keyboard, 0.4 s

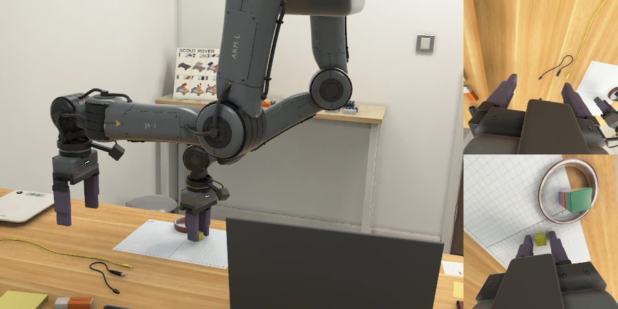R -72 610 1399, 0 100 0, 56 0 83, 36. L -308 448 1131, 0 100 0, 31 0 95, 94. Base. Camera 629, 1 27 96, 100 -2 0

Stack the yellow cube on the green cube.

R> x23
